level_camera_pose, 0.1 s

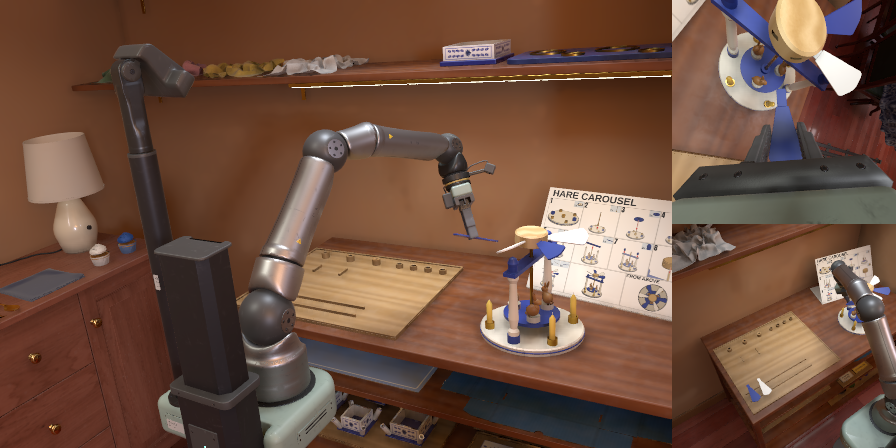R 284 555 1484, 17 89 -41, -9 -40 -91, 36. Camera 1594, -3 32 95, 100 10 0
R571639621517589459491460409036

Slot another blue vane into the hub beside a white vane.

R576635619514588454485456411000
